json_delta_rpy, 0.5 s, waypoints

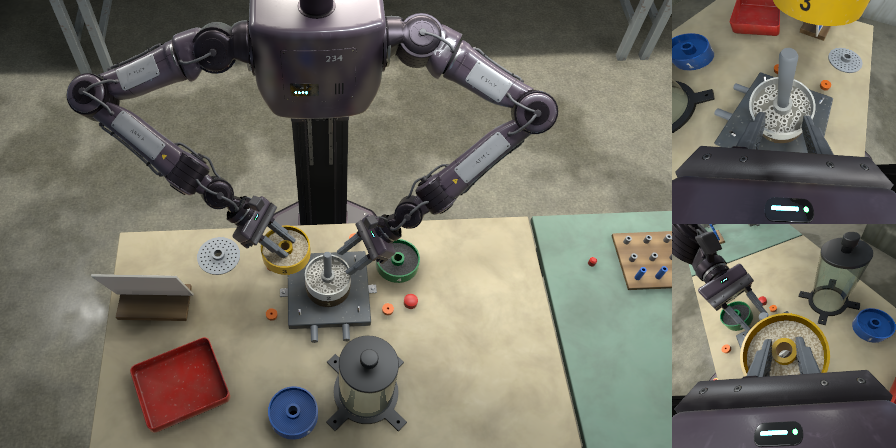R 402 -93 234, 32 70 -64, 91 -42 0, 31. L 385 53 126, 23 -73 -65, -95 -31 0, 51. Base. Camera 1251 -10 1643, -54 2 -84, 4 100 0

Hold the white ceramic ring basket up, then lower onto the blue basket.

{"right": {"position": {"x": -0.1, "y": -81.9, "z": -96.6}, "rotation": {"roll": 0.0, "pitch": -0.2, "yaw": -5.9}, "grip": 0.00}, "left": {"position": {"x": 19.2, "y": -50.7, "z": -31.7}, "rotation": {"roll": -0.2, "pitch": -0.2, "yaw": 0.1}}, "base": {"forward": 0.0, "left": 0.1, "turn_left": 0.0}}
